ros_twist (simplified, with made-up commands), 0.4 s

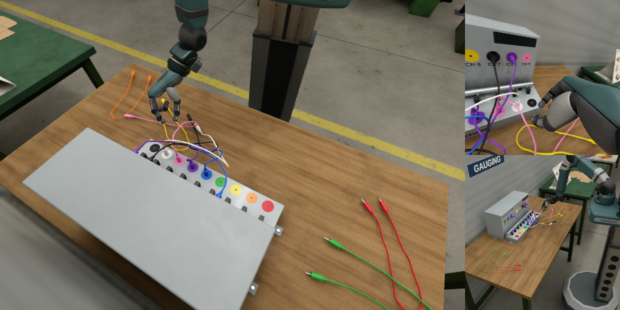R 564 -210 948, 37 23 -90, 56 -83 2, 9, tips 15 29 124, 16 64 125, 6 44 74. Camera 929 135 1447, -51 -20 -83, -35 94 -1

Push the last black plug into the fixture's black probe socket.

twist: {linear: {x: -0.157, y: -0.064, z: -0.056}, angular: {x: -0.24, y: 0.29, z: 0.15}}
gripper: {position: 0.009}
thumb: {thumb_x: -0.002, thumb_y: -0.010, thumb_z: 0.003}
index: {index_x: -0.002, index_y: 0.010, index_z: 0.003}
middle: {middle_x: 0.000, middle_y: 0.000, middle_z: 0.000}
